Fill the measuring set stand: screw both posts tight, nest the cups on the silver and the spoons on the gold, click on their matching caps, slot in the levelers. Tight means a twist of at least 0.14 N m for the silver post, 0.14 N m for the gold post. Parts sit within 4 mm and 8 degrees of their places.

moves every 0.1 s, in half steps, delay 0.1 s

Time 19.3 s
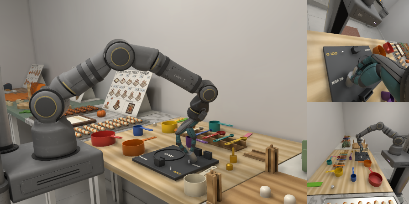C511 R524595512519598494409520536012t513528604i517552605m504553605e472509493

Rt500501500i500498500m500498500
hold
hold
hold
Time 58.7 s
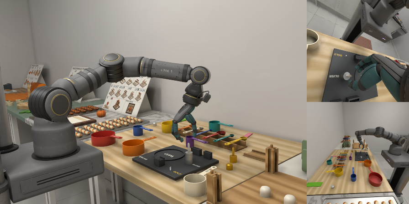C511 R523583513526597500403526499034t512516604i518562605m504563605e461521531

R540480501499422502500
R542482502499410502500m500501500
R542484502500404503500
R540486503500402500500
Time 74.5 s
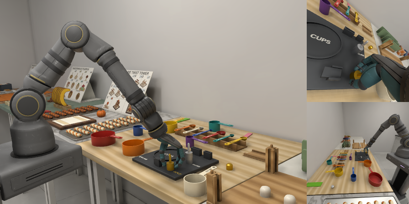C511 R506603501485599499599515508028t511519604i517559606m503560606e437493506

Ri500503500m500503499
Rm501500500
R497498500500496500500
R497498500499480502500m500499500
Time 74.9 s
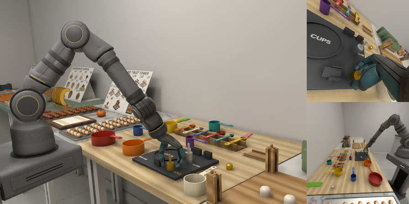C511 R506603501485599499598515509033t512517604i517562606m504563605e437493506

R497498498498460503500e510506487
R498500496498432506500
R498500496498412506500
R500500497498396506500
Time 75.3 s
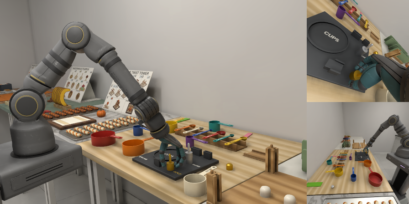C511 R506603500484598491588518544033t512517604i517562606m503562605e440495503

R498498499498388506500
R497498500498382503500
R494498501499382502500
R494500498500382500500e534540488
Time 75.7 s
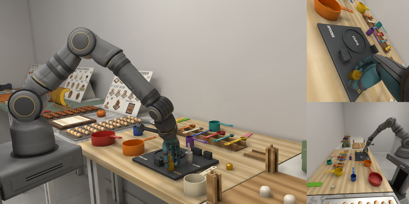C511 R507603500493598480535521591033t512517604i517562606m503562605e446500498

R494500498502382501500
R494500498502382501500
R494498498500384500500
R496498499500394500500
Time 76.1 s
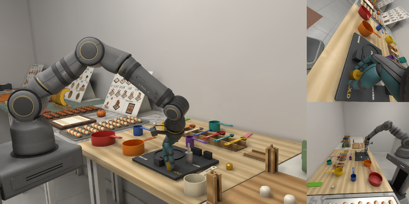C511 R506603499508598481462521590033t512517604i517562606m503562605e451508497

R496498499500410500500
R494500501500432500500
R494502501500452500500t501502500i500496499m501498500
R497500500500472500500t501504500i500494500m500495500
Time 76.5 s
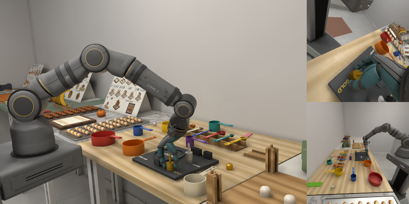C511 R506603499516598487425520563031t512517604i517561605m503560605e454511498

hold
Rt500504500i500496500m500495500
Rt500503500i500499500m501500500
Rt500503501m500501500
Rt500502499i500496499m500498499
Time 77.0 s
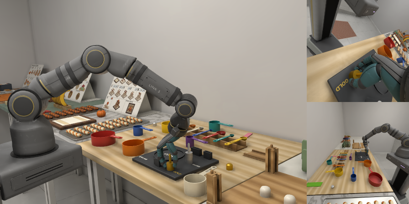C511 R506603499516598488422520559023t513522605i517557606m503557605e454512498

Rt500507498i500492498m500495498
Rt500507498
hold
R500498500500504500500t501508498i500492498m500496499
R500498500500522500500t501510498m500495499
R500498500498544499500t501511497i500491497
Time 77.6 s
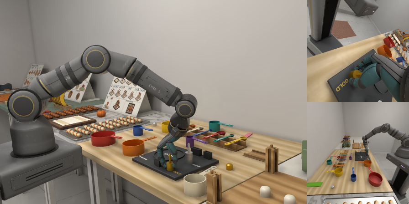C511 R506603499515598487424520562021t513523604i518556605m503556605e454512498

R499498502498572499500e488480499
R500498503498594499500
R502498504500612500500
R503498502500620500500
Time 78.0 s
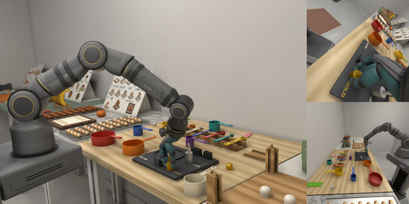C511 R506603500506598480467521592020t512523604i519555605m503555605e451507497

R503498500500624500500
R503498500498626499500
R503498500498626499500
R504498498498626499500e467464530
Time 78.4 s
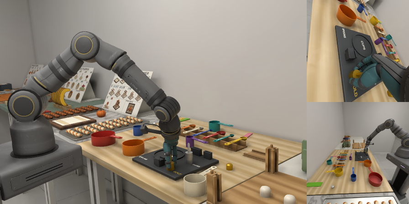C511 R507603500490598481543521588020t513523604i519555605m503555605e446500498

R502498497498626499500
R502498497498626499500
R501498496500626500500
R499500494500626500500
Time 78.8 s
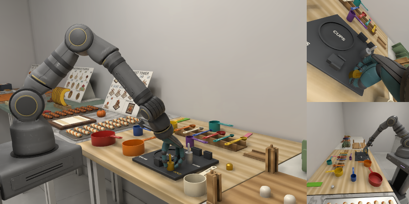C511 R507603500479598494593522529020t513522604i519555605m503555605e440495506

R498500496500626500500
R498500496497626500500e473564656
R498498496497626500500
R498496496497626500500
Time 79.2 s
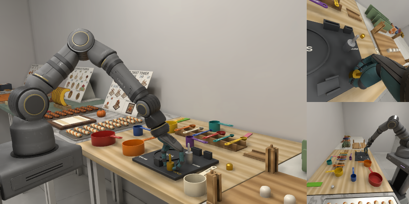C511 R507603499481597511586522454020t513522604i519554605m503554605e436504531

R497496498497628500500t502512497
R497498498497628500500
R494498498497628500500
R494498498497626500500e525582510
